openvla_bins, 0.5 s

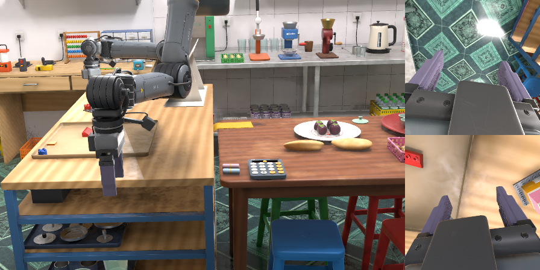R -462 -171 2301, 3 95 32, -39 -28 88, 78. L -202 105 1219, 3 95 31, 1 -31 95, 94. Base. Camera 1527, -3 -95 -31

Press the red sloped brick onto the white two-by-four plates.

122 171 49 131 193 150 212 128 128 128 128 128 128 255 128 128 128
